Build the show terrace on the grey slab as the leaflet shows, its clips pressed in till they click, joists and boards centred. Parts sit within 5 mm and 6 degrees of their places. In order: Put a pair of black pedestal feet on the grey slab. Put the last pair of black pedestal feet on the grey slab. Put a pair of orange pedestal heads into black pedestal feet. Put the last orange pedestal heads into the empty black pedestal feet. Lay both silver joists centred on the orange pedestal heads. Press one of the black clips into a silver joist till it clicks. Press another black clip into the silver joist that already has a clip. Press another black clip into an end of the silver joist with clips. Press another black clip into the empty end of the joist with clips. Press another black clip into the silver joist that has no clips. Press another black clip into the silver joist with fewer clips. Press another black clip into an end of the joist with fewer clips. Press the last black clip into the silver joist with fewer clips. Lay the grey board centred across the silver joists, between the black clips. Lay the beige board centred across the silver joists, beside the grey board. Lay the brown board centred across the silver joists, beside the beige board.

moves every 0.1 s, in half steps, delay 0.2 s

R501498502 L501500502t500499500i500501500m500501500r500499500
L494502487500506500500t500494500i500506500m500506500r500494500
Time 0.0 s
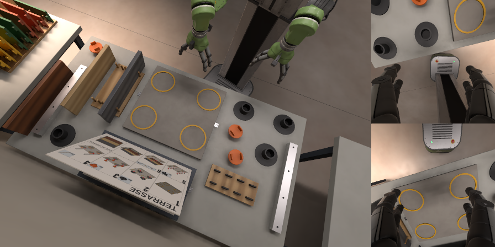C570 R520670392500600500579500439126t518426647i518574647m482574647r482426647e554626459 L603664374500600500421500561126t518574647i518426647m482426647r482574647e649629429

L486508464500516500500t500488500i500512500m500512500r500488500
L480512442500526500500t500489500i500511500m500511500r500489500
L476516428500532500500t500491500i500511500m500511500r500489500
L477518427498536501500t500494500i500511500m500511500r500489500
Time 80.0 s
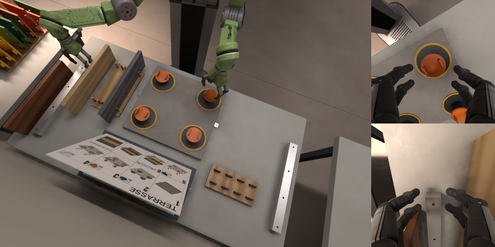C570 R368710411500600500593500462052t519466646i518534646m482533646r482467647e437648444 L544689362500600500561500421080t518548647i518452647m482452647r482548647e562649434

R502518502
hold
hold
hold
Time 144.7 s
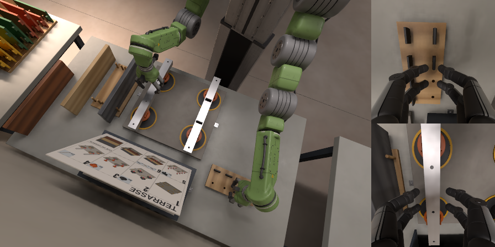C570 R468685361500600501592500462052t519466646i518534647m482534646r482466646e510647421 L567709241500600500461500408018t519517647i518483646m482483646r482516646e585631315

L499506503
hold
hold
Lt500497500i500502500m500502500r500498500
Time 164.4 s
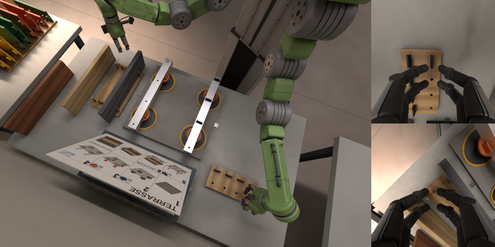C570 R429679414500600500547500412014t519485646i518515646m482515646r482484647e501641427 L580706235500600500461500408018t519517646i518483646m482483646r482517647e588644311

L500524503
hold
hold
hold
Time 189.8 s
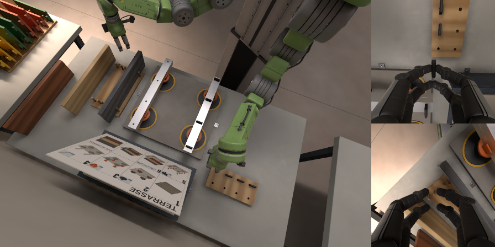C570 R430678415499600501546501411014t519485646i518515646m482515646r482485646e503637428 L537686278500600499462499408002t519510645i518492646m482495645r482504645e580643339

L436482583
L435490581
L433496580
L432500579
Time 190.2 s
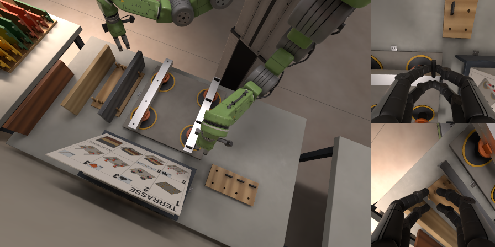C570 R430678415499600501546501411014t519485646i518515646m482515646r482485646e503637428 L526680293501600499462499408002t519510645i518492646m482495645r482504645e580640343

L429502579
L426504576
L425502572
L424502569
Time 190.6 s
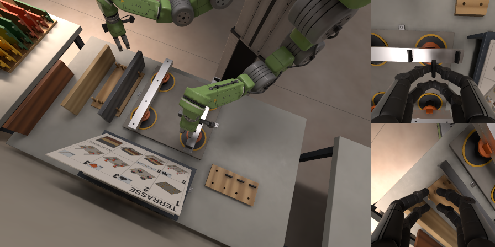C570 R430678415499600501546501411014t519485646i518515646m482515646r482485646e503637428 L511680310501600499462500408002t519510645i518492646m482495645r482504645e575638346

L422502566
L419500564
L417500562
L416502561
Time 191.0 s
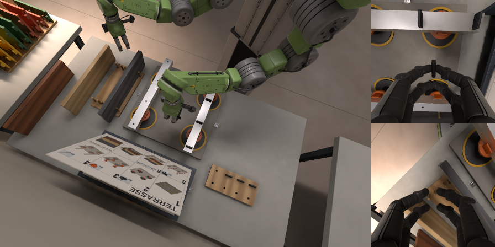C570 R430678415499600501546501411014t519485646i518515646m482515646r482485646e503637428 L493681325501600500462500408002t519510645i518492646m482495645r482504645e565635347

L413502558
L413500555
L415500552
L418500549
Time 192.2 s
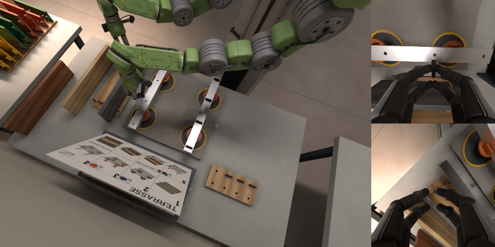C570 R430678415499600501546501411014t519485646i518515646m482515646r482485646e503637428 L453683351501600500462500408002t519510645i518492646m482495645r482504645e530622353

hold
hold
L504498498
hold
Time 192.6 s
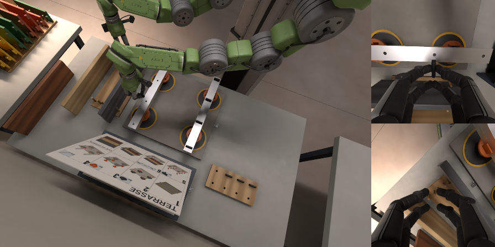C570 R430678415500600501546501411014t519485646i518515646m482515646r482485646e503637428 L453683351500600500462500408002t519510645i518492646m482495645r482504645e530622353

hold
hold
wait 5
L513504495501502501500
L521510492501504501500
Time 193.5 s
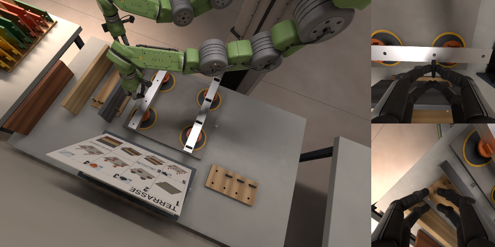C570 R430678415499600501546501411014t519485646i518515646m482515646r482485646e503637428 L453683351500600500462500408002t519510645i518492646m482495645r482504645e530623353

L525514491501504501500
L522514491503504500500
L514514494
L506512497
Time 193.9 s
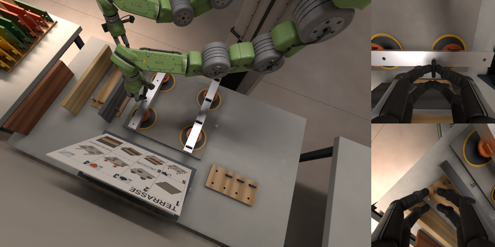C570 R430678415500600501546501411014t519485646i518515646m482515646r482485646e503637428 L456685349500600501460501408002t519510645i518492646m482495645r482504645e534626352

L501512499
L503514500
hold
hold
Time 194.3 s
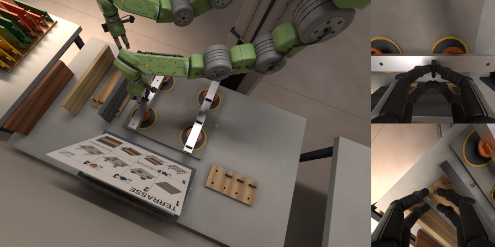C570 R430678415499600501546501411014t519485646i518515646m482515646r482485646e503637428 L457688349500600502459502409002t519510645i518492646m482495645r482504645e535627352

L503500500
L503500500
hold
L503504500
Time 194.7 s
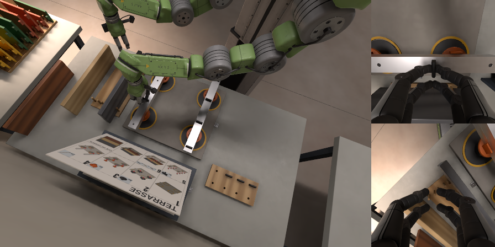C570 R430678415499600501546501411014t519485646i518515646m482515646r482485646e503637428 L457690349500600502459502409002t519510645i518492646m482495645r482504645e535628352

L503510500
L503512500
L504510498
L503508500
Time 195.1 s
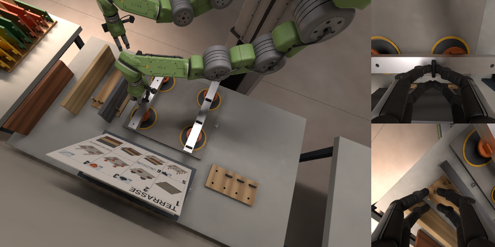C570 R430678415499600501546501411014t519485646i518515646m482515646r482485646e503637428 L457691349500600502459502409002t519510645i518492646m482495645r482504645e535628352

L503512500
L504514498
L506516500
hold
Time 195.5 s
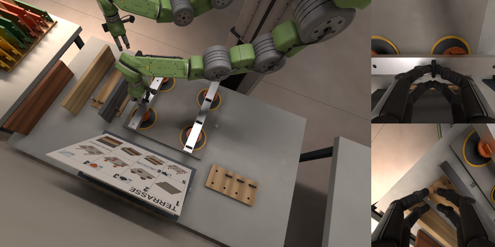C570 R430678415499600501546501411014t519485646i518515646m482515646r482485646e503637428 L457692349500600502459501409001t519509645i518492646m482495645r482504645e534628352

hold
L503498500t500488495i500520491m500518491r500482490
Lt500501500i500501500m500501500r500499500
L504500498i500499500m500499500r500501500
Lt500501500i500499500m500499500r500501500
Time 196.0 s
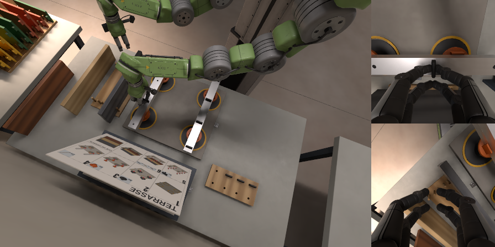C570 R430678415499600501546501411014t519485646i518515646m482515646r482485646e503637428 L457692349500600502459502409002t519510645i518492646m482494645r482504645e534628352

Lt500501499i500499499m500499499r500501499
L506494500t500502499i500498499m500498499r500502499
L507470498t500506500i500494500m500493500r500509500
L514450491t499506501m500492501
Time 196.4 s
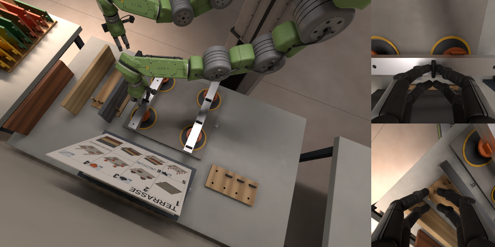C570 R430678415499600501546501411014t519485646i518515646m482515646r482485646e503637428 L457692349500600502459502409007t519512645i518489646m482492645r482507646e535628352

L540454466r500507501
L566468444t500500501r500504501
L581484434t500499501
L584494431
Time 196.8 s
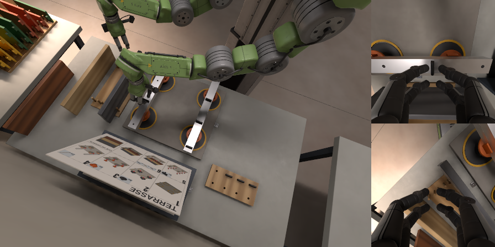C570 R430678415500600501546501411014t519485646i518515646m482515646r482485646e503637428 L463684344500600502459501409019t518518646i518483646m482485646r482515646e542629349

L583500429499498499500
L583500429
L583500429
L584500431
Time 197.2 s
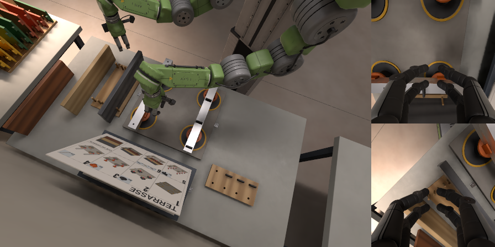C570 R430678415499600501546501411014t519485646i518515646m482515646r482485646e503637428 L478682331499600502459501409018t518517647i518483646m482484646r482517647e553632346

L585502429
L584502428
L583500429
L583500432
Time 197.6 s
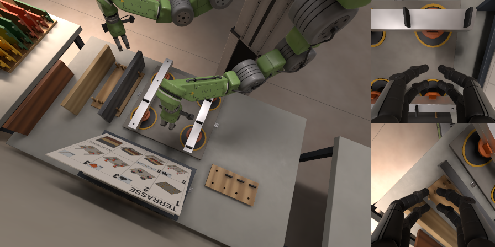C570 R430678415500600501546501411014t519485646i518515646m482515646r482485646e503637428 L498682314499600501460501408018t518517647i518483646m482484646r482517647e569636344

L583502432e532514495
Re499500499 L581502431499498499500e528516493
L583500429
L583498429
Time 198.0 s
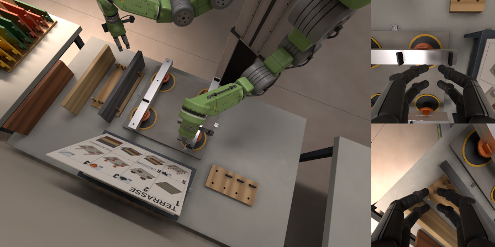C570 R430678415499600501546501411014t519485646i518515646m482515646r482485646e503637428 L514683300499600502460501409018t518517647i518483646m482484646r482517647e575638343

L583502432
L581502434
L581504431
L580512432
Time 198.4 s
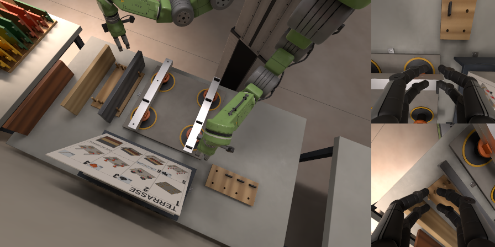C570 R430678415499600501546501411014t519485646i518515646m482515646r482485646e503637428 L533683283499600502460501408018t518517647i518483646m482484646r482517647e581640340

L578524434
L574536438497498500500
L562554448
L547568462
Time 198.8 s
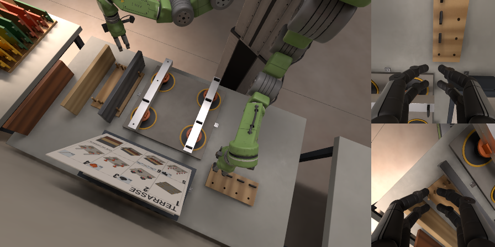C570 R430678415499600501546501411014t519485646i518515646m482515646r482485646e503637428 L548686270499600502460501408018t518517647i518483646m482484646r482517647e582641336

L528562476497500497500
L511548491
L503526500
L500510503
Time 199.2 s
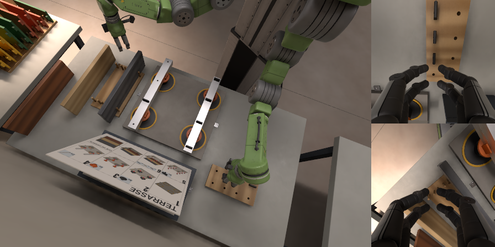C570 R430678415499600501546501411014t519485646i518515646m482515646r482485646e503637428 L559699261500600501461501408018t518517647i518483646m482484646r482517647e584647333

hold
hold
hold
hold
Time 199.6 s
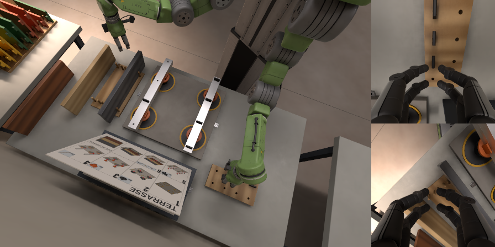C570 R430678415499600501546501411014t519485646i518515646m482515646r482485646e503637428 L559702261500600500461500408018t518517647i518483646m482484646r482517647e584648333

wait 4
L500500503
hold
hold
hold
L501524501
L501546501
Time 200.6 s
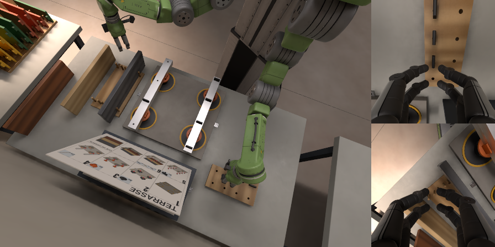C570 R430678415499600501546501411014t519485646i518515646m482515646r482485646e503637428 L559702261500600500461500408018t518517647i518483646m482484646r482517647e584648333

L501550501
L500540500499500501500
L501524501
L501506501
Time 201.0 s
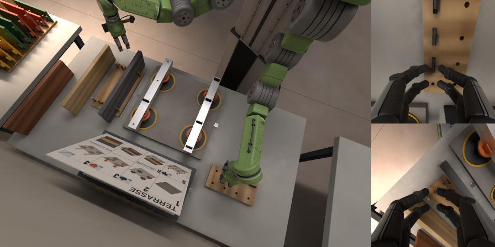C570 R430678415499600501546501411014t519485646i518515646m482515646r482485646e503637428 L559711261500600501461501408018t518517647i518483646m482484646r482517647e584651334

hold
hold
Lt500497500i500502500m500502500r500497500
Lt500495500i500504500m500504500r500495500
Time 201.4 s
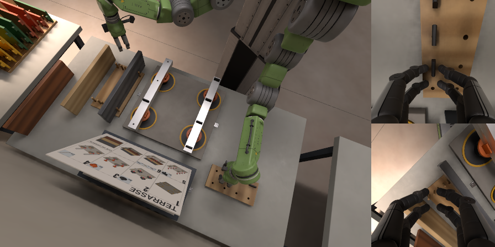C570 R430678415499600501546501411014t519485646i518515646m482515646r482485646e503637428 L559713261500600500461500408018t518517647i518483646m482484646r482517647e584651334

Lt500495500i500504500r500495500
Lt500495500i500505500m500504500r500494500
Lt500495500i500505500m500504500r500494500
Lt500495500i500505500m500504501r500494500
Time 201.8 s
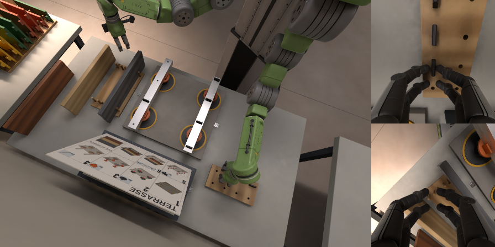C570 R430678415499600501546501411014t519485646i518515646m482515646r482485646e503637428 L559713261500600500461500408010t518513647i518486646m482487646r482513647e585651334

Lt500500499i500499500m500504501r500494500
L501500501i500500499m500505500
Lt500493497i500508497m500506497r500494497
Lt500483493i500523490m500520489r500480488
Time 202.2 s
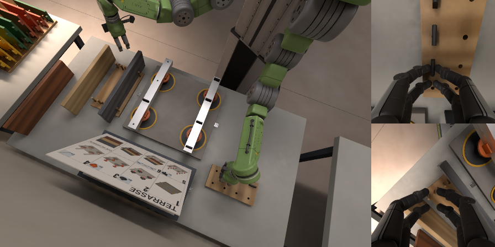C570 R430678415499600501546501411014t519485646i518515646m482515646r482485646e503637428 L559713261500600500461500408006t518510647i518488647m482491647r482506647e584651334

Lt500475487i500534480m500531479r500468478
Lt500473485i500538476m500534476r500466475
L501494501
L501470501t500475485i500538475
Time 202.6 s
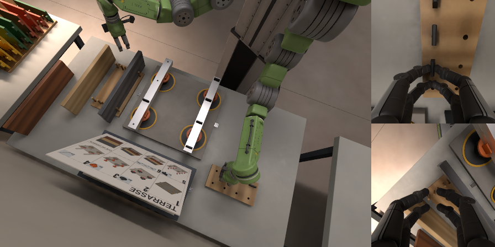C570 R430678415499600501546501411014t519485646i518515646m482515646r482485646e503637428 L559713261500600500461500408002t518507646i518489646m482494645r482504646e584651334

L500442503
L495418511
L487406520
L474410536
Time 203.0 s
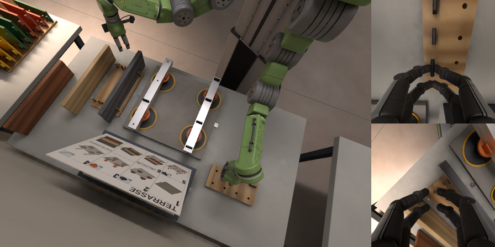C570 R430678415499600501546501411014t519485646i518515646m482515646r482485646e503637428 L558702262499600500461499408002t518507646i518489646m482494645r482503645e584649334

L462418552
L450436565
L443452575
L439466580
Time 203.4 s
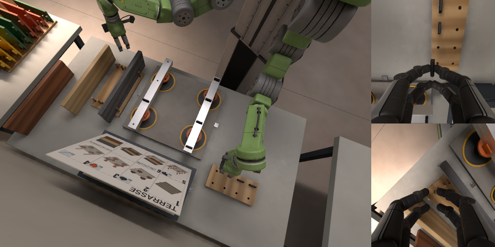C570 R430678415499600501546501411014t519485646i518515646m482515646r482485646e503637428 L552686270500600499461499408002t518507646i518489646m482494645r482503645e584644337

L436478583
L435488584
L436494586
L435498587
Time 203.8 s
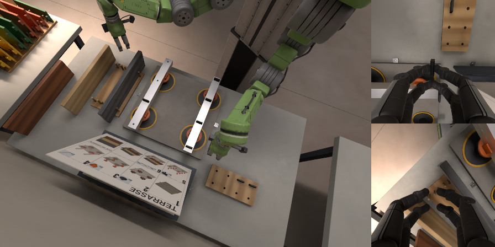C570 R430678415499600501546501411014t519485646i518515646m482515646r482485646e503637428 L538680287500600499461499408002t518507646i518489646m482494645r482503645e584639345

L435502587
L436504586
L436504586
L436502586
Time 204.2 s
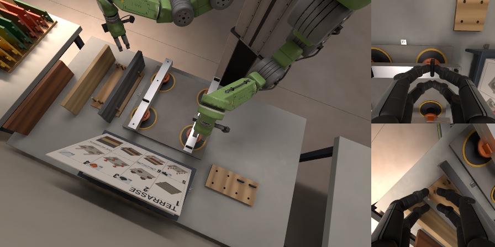C570 R430678415499600501546501411014t519485646i518515646m482515646r482485646e503637428 L524679306500600499461499408002t518507646i518489646m482494645r482503645e585637349

L433502586
L433502586
L436502586
L436502586
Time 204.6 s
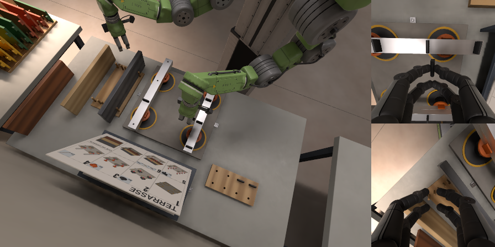C570 R430678415499600501546501411014t519485646i518515646m482515646r482485646e503637428 L508680326500600499461499408002t518507646i518489646m482494645r482503645e579634351

L435502587
L435502587
L436502586
L436502586
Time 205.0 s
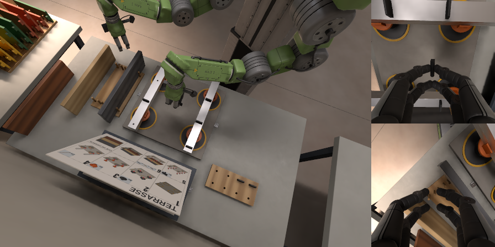C570 R430678415499600501546501411014t519485646i518515646m482515646r482485646e503637428 L493681344500600499461499408002t518507646i518489646m482494645r482503645e569632353

L436502586
L436502586
L436502583
L438500581
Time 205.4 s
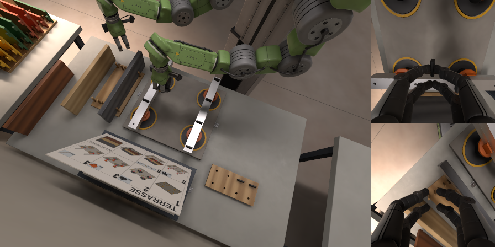C570 R430678415499600501546501411014t519485646i518515646m482515646r482485646e503637428 L481681360500600499461500408002t518507646i518489646m482494645r482503645e559630356

L443500575
L459504558
L474508536
L489506517
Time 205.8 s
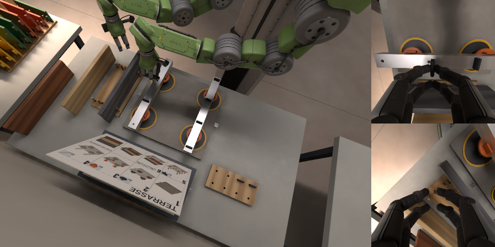C570 R430678415499600501546501411014t519485646i518515646m482515646r482485646e503637428 L467682378501600500461500408002t518507646i518489646m482494645r482503645e543625364

hold
L503500500
hold
hold
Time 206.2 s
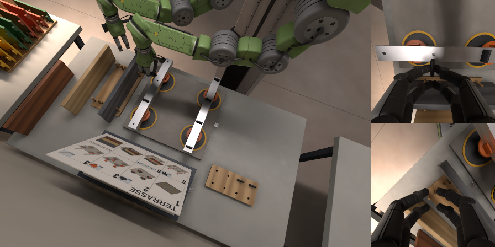C570 R430678415499600501546501411014t519485646i518515646m482515646r482485646e503637428 L465683381500600500461500408002t518507646i518489646m482494645r482503645e541624365

hold
hold
hold
L504498498
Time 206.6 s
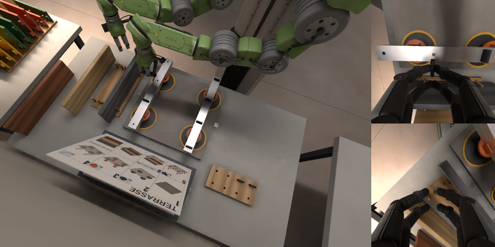C570 R430678415500600501546501411014t519485646i518515646m482515646r482485646e503637428 L465683381500600500461500408002t518507646i518489646m482494645r482503645e541624365

hold
L504498498
hold
hold
hold
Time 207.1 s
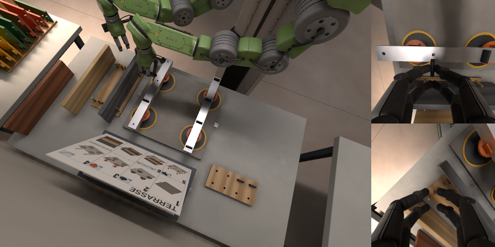C570 R430678415499600501546501411014t519485646i518515646m482515646r482485646e503637428 L465683380500600500461500408002t518507646i518489646m482494645r482503645e541625365

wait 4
L513504495503500500500
L520510491507500498500
L522512488508500500500
L519510488508500500500
L512512493
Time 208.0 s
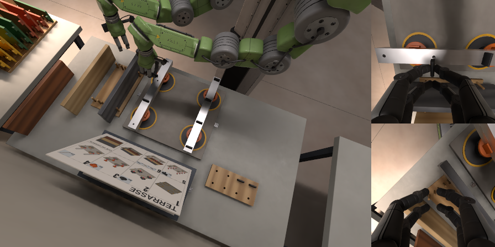C570 R430678415500600501546501411014t519485646i518515646m482515646r482485646e503637428 L467684380500600502461502408002t518507646i518489646m482494645r482503645e543626364

L506512497
L503514500
L501514501
L503508500
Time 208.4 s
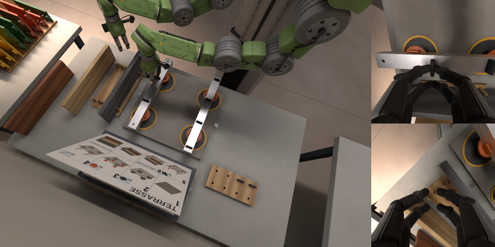C570 R430678415499600501546501411014t519485646i518515646m482515646r482485646e503637428 L469687378501600506461506408002t518507646i518489646m482494645r482503645e545628362

hold
hold
L503498500
L503500500
